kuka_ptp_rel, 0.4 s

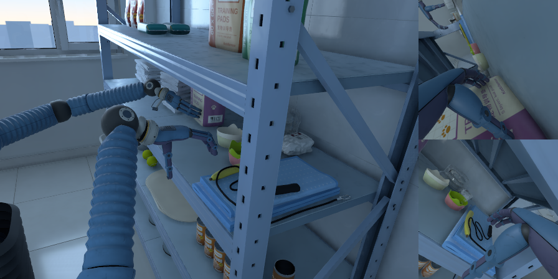R joints 95 55 -45 124 -134 93 -126, 739 -295 129, 45 -3 -89, 89 -6 45, 116, tips 15 -28 138, 23 111 142, 6 111 142, -11 112 137. L joints 104 50 -71 79 114 -40 -104, 1029 323 58, 90 -12 -42, 13 99 -1, 116, tips 15 27 139, 23 -111 143, 6 -111 142, -11 -111 137. Torso joints 138. Camera 430 -984 532, 43 81 -40, 89 -45 4

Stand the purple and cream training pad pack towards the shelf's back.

R: PTP_REL {A1 -0.05, A2 -0.02, A3 -0.03, A4 -0.01, A5 -0.03, A6 -0.03, A7 0.01}
L: PTP_REL {A1 2.54, A2 -3.92, A3 -3.64, A4 -5.21, A5 -4.00, A6 2.86, A7 4.46}
L: SET_thumb({thumb_x 0.2, thumb_y 0.9, thumb_z -1.0})
